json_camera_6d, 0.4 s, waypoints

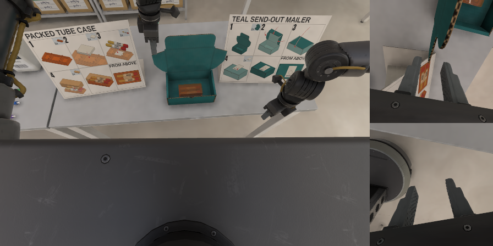R 355 -38 650, 3 35 94, 88 -45 14, 43. L -124 -305 625, -9 35 93, 7 94 -34, 30. Base. Camera 1488, 0 -35 -94
{"right": {"position": [0.355, -0.038, 0.650], "rotation": [-0.468, -0.823, 0.322, 0.883, -0.448, 0.138], "gripper": 0.043}, "left": {"position": [-0.124, -0.305, 0.625], "rotation": [0.993, -0.037, 0.108, 0.072, 0.936, -0.345], "gripper": 0.030}, "base": [0.000, 0.000, 0.000]}

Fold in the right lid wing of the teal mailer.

{"right": {"position": [0.315, -0.122, 0.596], "rotation": [-0.730, -0.627, 0.272, 0.682, -0.696, 0.225], "gripper": 0.028}, "left": {"position": [-0.125, -0.306, 0.625], "rotation": [0.994, -0.037, 0.107, 0.072, 0.936, -0.344], "gripper": 0.030}, "base": [-0.001, 0.000, 0.000]}
